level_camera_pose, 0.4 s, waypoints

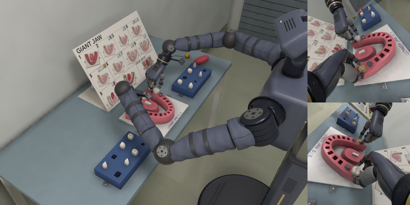R 17 939 1127, 0 100 0, -72 0 -70, 26, tips 15 18 124, 15 75 126, 6 43 73, -10 40 64, -22 39 58. L -71 940 983, 0 100 0, -30 0 -95, 14, tips 15 -26 124, 15 -68 126, 7 -43 72, -10 -40 64, -22 -40 57. Base. Camera 1020, 0 68 74, 100 -1 0
R504735532500600500428500430026t500500500i500500500m500500500r500500500l500500500 L482735496500600500470500405014t500500500i500500500m500500500r500500500l500500500 B500500500

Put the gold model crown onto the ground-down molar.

R509726547500600500414501449027t500499500m500500501r500501502l500500502 L495722487500600500469500405006t500494499i500508498m499499503r500500502l501501502
